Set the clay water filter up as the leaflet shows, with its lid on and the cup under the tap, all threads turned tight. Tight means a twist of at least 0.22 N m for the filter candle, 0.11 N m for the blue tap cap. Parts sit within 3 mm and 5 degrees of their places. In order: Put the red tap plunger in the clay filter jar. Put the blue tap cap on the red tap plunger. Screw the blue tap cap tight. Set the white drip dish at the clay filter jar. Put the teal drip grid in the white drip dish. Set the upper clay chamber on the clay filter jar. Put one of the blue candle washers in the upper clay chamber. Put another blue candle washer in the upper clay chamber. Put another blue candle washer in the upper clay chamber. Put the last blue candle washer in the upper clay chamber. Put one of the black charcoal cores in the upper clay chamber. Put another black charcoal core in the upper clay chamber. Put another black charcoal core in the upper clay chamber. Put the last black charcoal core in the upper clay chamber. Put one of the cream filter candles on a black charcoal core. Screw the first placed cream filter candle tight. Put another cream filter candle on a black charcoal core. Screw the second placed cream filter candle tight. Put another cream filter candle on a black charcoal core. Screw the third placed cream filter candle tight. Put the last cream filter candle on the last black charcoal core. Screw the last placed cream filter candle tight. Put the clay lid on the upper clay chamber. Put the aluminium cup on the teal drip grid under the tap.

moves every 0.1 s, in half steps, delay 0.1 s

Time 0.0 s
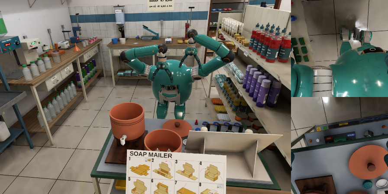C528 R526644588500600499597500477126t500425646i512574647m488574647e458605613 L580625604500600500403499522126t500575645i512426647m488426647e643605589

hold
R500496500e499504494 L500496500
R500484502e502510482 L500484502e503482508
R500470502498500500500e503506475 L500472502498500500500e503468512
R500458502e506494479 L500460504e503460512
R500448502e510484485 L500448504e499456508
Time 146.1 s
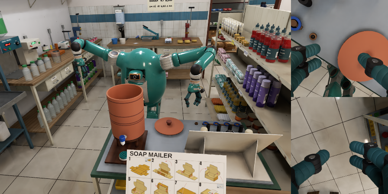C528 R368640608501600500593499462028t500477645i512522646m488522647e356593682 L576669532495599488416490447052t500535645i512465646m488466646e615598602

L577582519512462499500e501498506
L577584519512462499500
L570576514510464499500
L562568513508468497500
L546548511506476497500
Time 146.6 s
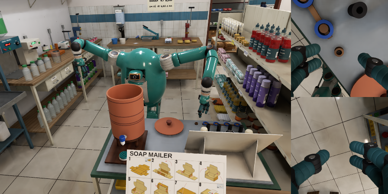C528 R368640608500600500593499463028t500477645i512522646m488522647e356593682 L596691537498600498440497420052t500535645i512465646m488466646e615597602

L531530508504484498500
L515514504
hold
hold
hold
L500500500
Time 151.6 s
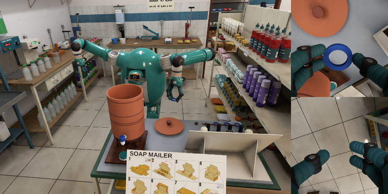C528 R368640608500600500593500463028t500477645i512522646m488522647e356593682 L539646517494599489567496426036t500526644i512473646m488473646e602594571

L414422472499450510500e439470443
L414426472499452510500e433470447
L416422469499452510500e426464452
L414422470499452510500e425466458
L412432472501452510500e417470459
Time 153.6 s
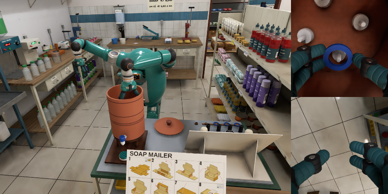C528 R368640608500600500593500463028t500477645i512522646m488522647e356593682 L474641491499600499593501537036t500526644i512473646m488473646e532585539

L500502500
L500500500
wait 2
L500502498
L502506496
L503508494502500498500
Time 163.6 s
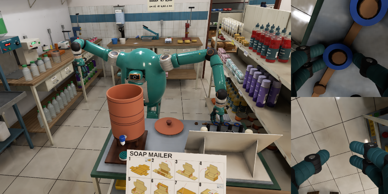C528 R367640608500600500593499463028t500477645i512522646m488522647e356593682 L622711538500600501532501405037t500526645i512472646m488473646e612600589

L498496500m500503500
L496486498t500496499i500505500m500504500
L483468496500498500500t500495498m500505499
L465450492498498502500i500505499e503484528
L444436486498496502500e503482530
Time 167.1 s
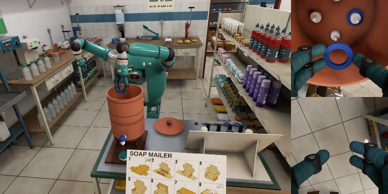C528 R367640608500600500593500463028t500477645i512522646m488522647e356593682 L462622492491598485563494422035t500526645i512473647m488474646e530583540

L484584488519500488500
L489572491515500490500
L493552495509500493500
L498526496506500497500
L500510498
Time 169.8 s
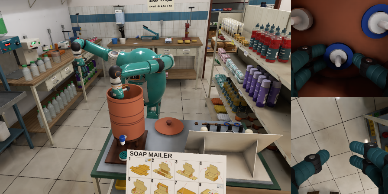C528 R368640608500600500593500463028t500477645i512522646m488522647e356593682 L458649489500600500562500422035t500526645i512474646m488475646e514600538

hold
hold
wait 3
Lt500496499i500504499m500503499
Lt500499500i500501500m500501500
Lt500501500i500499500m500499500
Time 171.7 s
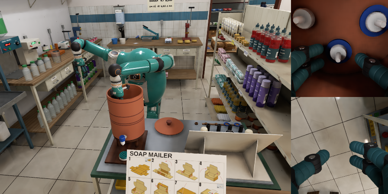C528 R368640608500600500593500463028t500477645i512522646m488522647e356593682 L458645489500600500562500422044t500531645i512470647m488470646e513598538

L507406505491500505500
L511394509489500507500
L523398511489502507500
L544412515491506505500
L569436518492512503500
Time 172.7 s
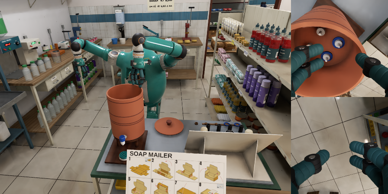C528 R368640608501600500593499463028t500477645i512522646m488522647e356593682 L489611498493599487548492413045t500532645i512470647m488470646e548581542

L606542526504520496500
L603556524504522496500
L601562522502522496500
L601564522502520496500
L601564524504520496500
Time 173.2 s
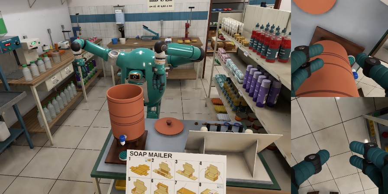C528 R368640608501600500593499463028t500477645i512522646m488522647e356593682 L519625505494599490529492405045t500532645i512470647m488470646e578588550

L601564524504520496500
L601562522502520498500
L601562522502520498500
L601560524502520496500
L600560525502520496500
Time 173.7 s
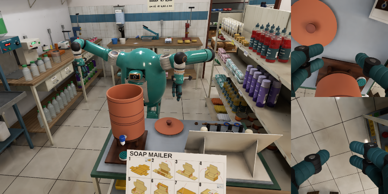C528 R368640608501600500593499463028t500477645i512522646m488522647e356593682 L547643512496600492510493401045t500532645i512470647m488470646e599594567

L599560523502520498500
L599560523502522498500
L601560524502522498500
L601560524502520498500e521502556
L601560522502520498500e518504550
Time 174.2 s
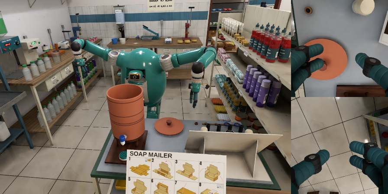C528 R368640608500600500593499463028t500477645i512522646m488522647e356593682 L576660519497600495490495401045t500532645i512470647m488470646e610594587

L601560520500520498500e513502543
L603562522500520496500
L601562524502522496500
L600560525502522498500
L603562524502520498500
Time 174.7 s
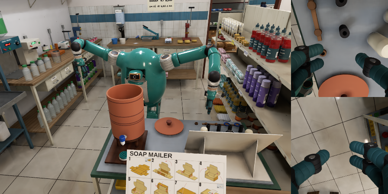C528 R367640608500600500593499462028t500477645i512522646m488522647e356593682 L604677526498600497470497405045t500532645i512469647m488470646e613595598

L601562522500520498500
L601562522500520498500
L595556521502520496500
L581548519502518496500
L560536513500512498500
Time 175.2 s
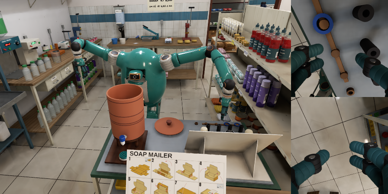C528 R368640608500600500593499463028t500477645i512522646m488522647e356593682 L631693533499600499452499412045t500532645i512469647m488470646e613596595

L539522510500508498500
L519510506
L506504501
hold
hold
hold
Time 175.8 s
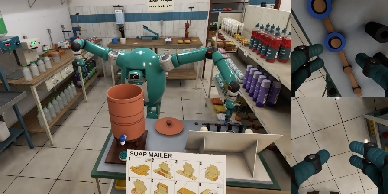C528 R368640608500600500593500462028t500477645i512522646m488522647e356593682 L639697535500600499448500415045t500532645i512469647m488470646e613598592

hold
L500510502t500504500i500496500m500496500
L502522502
L504536504
L507544505502500500500
L507544505
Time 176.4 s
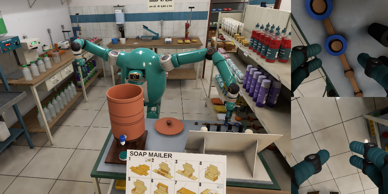C528 R368640608500600500593499463028t500477645i512522646m488522647e356593682 L639702535500600499448500415051t500535645i512466646m488466646e612599589

L504540504
L502528502
L502516502
L500506500
hold
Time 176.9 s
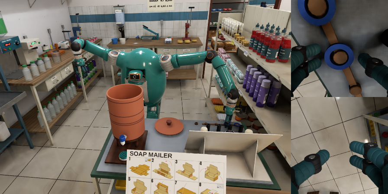C528 R368640608500600500593500463028t500477645i512522646m488522647e356593682 L640711536500600500448500415052t500535645i512466646m488466646e610602582

hold
hold
L500502500500500502500t500496500i500504500m500504500
Lt500489500i500511500m500511500
Lt500497500i500503500m500502500
Lt500495499i500506499m500504499
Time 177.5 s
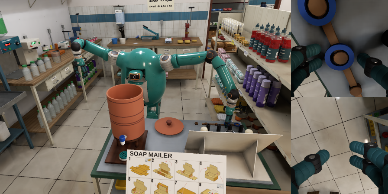C528 R367640608500600500593499463028t500477645i512522646m488522647e356593682 L640711536500600500448500415047t500532645i512467646m488469646e610602582

L498502498t500497499i500506499m500502499
Lt500495499i500507499m500504499
Lm500503500
Lt500496500i500504500m500503500
Li500503500m500504500
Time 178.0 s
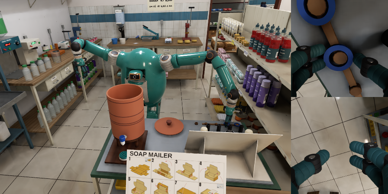C528 R368640608500600500593500463028t500477645i512522646m488522647e356593682 L640711536500600500448500415037t500527645i512472646m488473646e610602582

hold
Lt500496499i500503500m500504500
Lt500495499i500503500
Lm500504499
L500500500m500505499
L496490500500502500500
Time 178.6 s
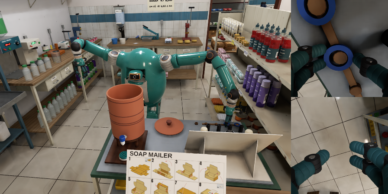C528 R367640608500600500593499463028t500477645i512522646m488522647e356593682 L640711536500600500448500415036t500527645i512474646m488474646e610602582

L490478499500504500500
L473460495498508500500
L452446489498516502500
L430436486496524502500
L411432482496530502500
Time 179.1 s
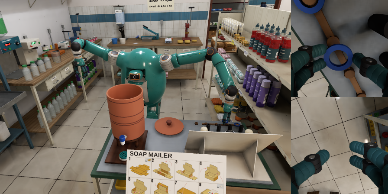C528 R368640608500600500593500463028t500477645i512522646m488522647e356593682 L634703535499600500442499419035t500527645i512474646m488474646e612598589

L401432481496534500500
L397432482496534500500
L397432482494534503500
L397432482494536503500
L397434482496534502500
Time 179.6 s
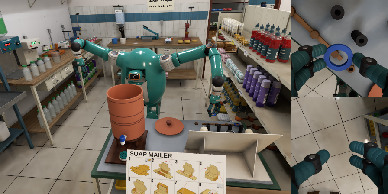C528 R367640608500600500593500462028t500477645i512522646m488522647e356593682 L607684529498600495420495441035t500526645i512474646m488474646e613593599

L397434482496534502500
L397434480494536501500
L397432482494536501500
L397432482496534500500
L397434482496534500500
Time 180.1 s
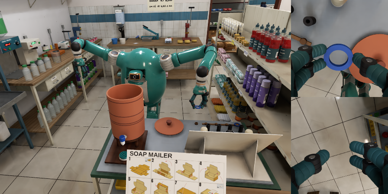C528 R368640608500600500593500462028t500477645i512522646m488522647e356593682 L579665524495599491405493471035t500526645i512474646m488474646e612593595

L397434482494534499500
L397434482494534499500
L399434480494534499500
L397432480494534499500
L397432482494534499500
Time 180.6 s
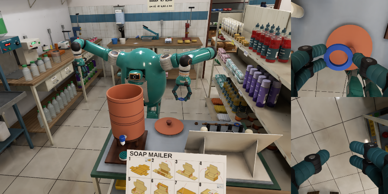C528 R368640608500600500593500462028t500477645i512522646m488522647e356593682 L550646518493599487400494504035t500526645i512474646m488474646e606594578

L397434482494534499500e443488422
L399434480492534499500
L397430480492534497500
L397432482492534497500
L395432482492534497500
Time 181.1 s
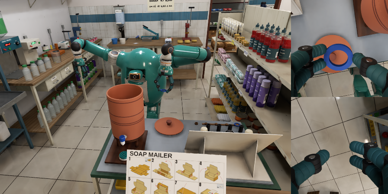C528 R368640608500600500593500463028t500477645i512522646m488522647e356592682 L521627512491598484407497536035t500526645i512474646m488474646e588591557

L397440480492534497500e406472453
L393450478492534497500e401470461
L389470477491534495500
L389490477491534495500
L405522479495528495500
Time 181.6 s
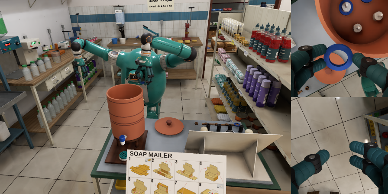C528 R368640608500600500593500463028t500477645i512522646m488522647e356593682 L491612506488597480424504565035t500526645i512474646m488474646e561585543

L427546482501522494500
L454568489511514491500
L479584496517508490500
L496588502519502490500
L506582503517500490500
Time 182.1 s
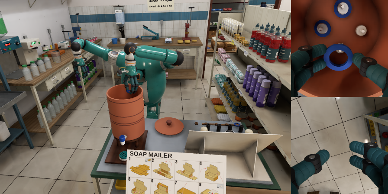C528 R367640608500600500593500463028t500477645i512522646m488522647e356593682 L474626503493599489438505578035t500526645i512474646m488474646e543590537

L510562501513500492500
L508540501509500495500
L504518502
hold
L500500500
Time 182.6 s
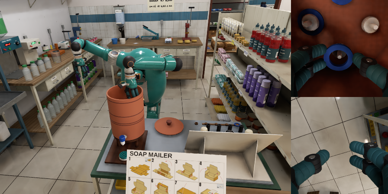C528 R368640608500600500593500463028t500477645i512522646m488522647e356593682 L476641503500600500438500579035t500526645i512474646m488474646e541598535

hold
hold
L500502500
L500504502
L502506502
L502508502
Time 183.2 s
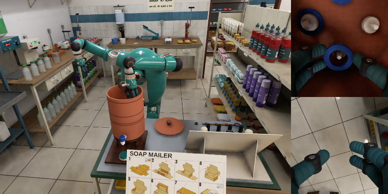C528 R367640608500600500593500462028t500477645i512522646m488522647e356593682 L476642504500600499438500579035t500526645i512474646m488474646e542598535

L502510502
L502510502
L502510502
L500510502
L500510502
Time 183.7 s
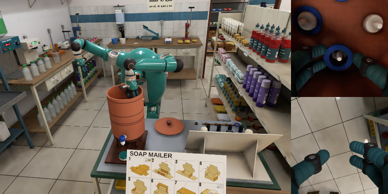C528 R368640608500600500593500463028t500477645i512522646m488522647e356593682 L476645504500600500438500578035t500526645i512474646m488474646e543599535

L500510502
L500510502
L500510500
L502510500
L502510500
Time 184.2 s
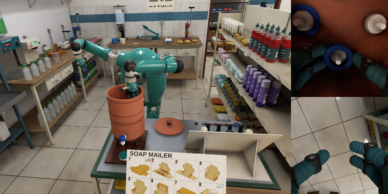C528 R368640608500600500593500463028t500477645i512522646m488522647e356593682 L476647505500600499438500578035t500526645i512474646m488474646e544600535

L500510500
L500510500
L500508500
L500500500
hold
hold
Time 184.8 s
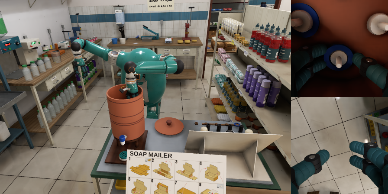C528 R368640608500600500593500462028t500477645i512522646m488522647e356593682 L476649504500600499438500578035t500527645i512474646m488474646e544601534

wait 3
Lt500496499m500504499
Lt500498500i500501500m500502500
Lt500501500i500499500m500499500
Lt500502500i500498500m500498500
Lt500503500i500496500m500496500
Lt500503500
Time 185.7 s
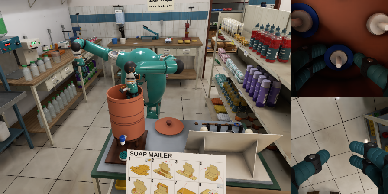C528 R368640608500600500593500463028t500477645i512522646m488522647e356593682 L476649505500600499438500578038t500528645i512473646m488473646e544601534

Li500497500m500497500
Lm500497500
Lm500498500
Lm500499500
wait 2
L500490500
L498476500
L496452498498500500500t500501500
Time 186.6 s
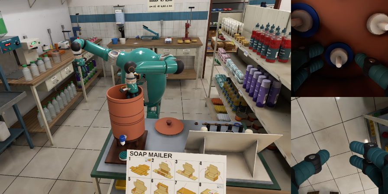C528 R368640608500600500593500463028t500477645i512522646m488522647e356593682 L476648504500600499438500578044t500531645i512470646m488469646e544601534

L496430498496500502500
L492404497491500505500i500499500
L493390495487500508500
L506392497489494507500
L526408501491486507500e521446524
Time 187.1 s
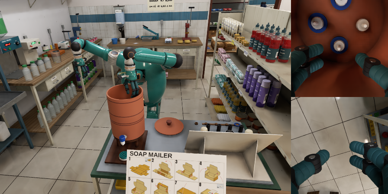C528 R368640608500600500593500462028t500477645i512522646m488522647e356593682 L475627504496600493438503578045t500532645i512469646m488469646e542591537

L557436505495476507500e553454526
L586462512501466506500e579476523
L606496514504458504500e597502521
L615518517504454504500e608512528
L613536517506454503500e607520534
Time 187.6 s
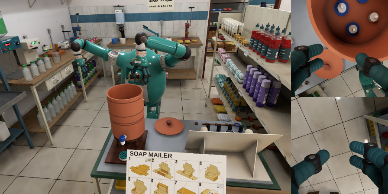C528 R367640608501600500593499463028t500477645i512522646m488522647e356593682 L493612506493599488419501559045t500532645i512469646m488469646e558583543

L609548518506454503500e601522541
L607556516506454503500
L607558516506454503500
L605556516506454503500
L605556516506452503500
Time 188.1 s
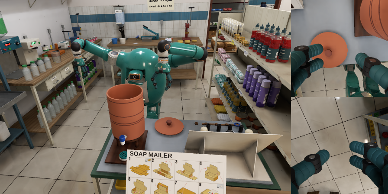C528 R367640608500600500593499463028t500477645i512522646m488522647e356593682 L523625511494599490402496518045t500532645i512469646m488469646e586589556

L605558516506452503500
L604558514506454503500
L604556514506454501500
L605556516504454502500
L605558516504452502500
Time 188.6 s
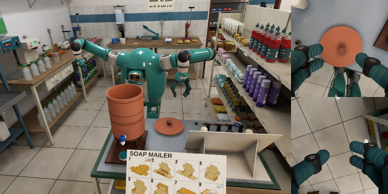C528 R368640608500600500593499463028t500477645i512522646m488522647e356593682 L553641515495600493404493473045t500532645i512469646m488469646e604594575

L605556516504452502500
L604556514504452502500
L604556514504454502500
L605558516504454502500
L605558516504454500500
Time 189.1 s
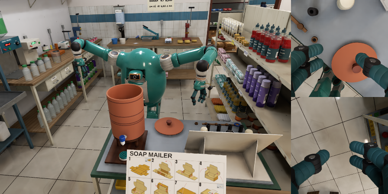C528 R368640608500600500593499462028t500477645i512522646m488522647e356593682 L582657520496600495426493433045t500532645i512469646m488469646e611594593

L607558516504452500500e507502525
L606558514504452500500e506506517
L604556514502454500500
L605558516502452500500
L605556516504452500500
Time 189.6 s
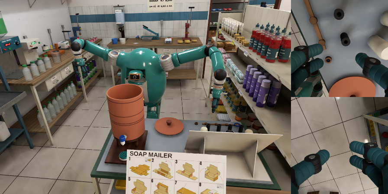C528 R368640608500600500593499462028t500477645i512522646m488522647e356593682 L612673525497600497463496407045t500532645i512469646m488469646e613594598

L604556514504454500500
L606558514502452498500
L604558514502454498500
L597554517504456498500
L586548514502462498500
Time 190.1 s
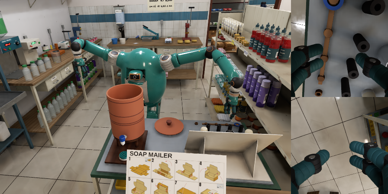C528 R368640608500600500593499463028t500477645i512522646m488522647e356593682 L641689530498600499508499400045t500532645i512469646m488469646e612597590

L565536509500472498500
L541522505502482498500
L519510504502490498500
hold
L500500500
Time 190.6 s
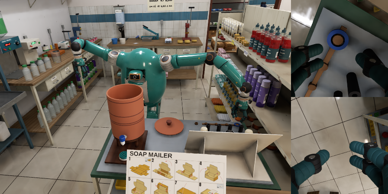C528 R368640608500600500593500463028t500477645i512522646m488522647e356593682 L656697532500600500532500405045t500532645i512469646m488469646e610604579

hold
L500502500t500504500i500496500m500496500
L502510502
L504522504i500497500
L504534504
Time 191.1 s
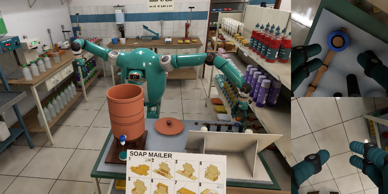C528 R367640608500600500593500463028t500477645i512522646m488522647e356593682 L656699533500600500532500405051t500535645i512466646m488466646e609605579

L506544503
L506546503
L504540504
L502526504
L500514500
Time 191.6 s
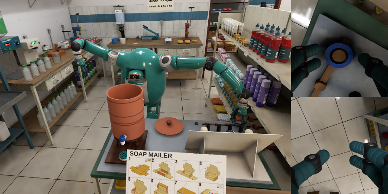C528 R368640608500600500593499463028t500477645i512522646m488522647e356593682 L658710534500600500531500405052t500535645i512466646m488466646e608612573

hold
L500502500
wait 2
Lt500492500i500508500m500508500
Lt500498500i500501500m500501500
Lt500495499i500504500m500503500
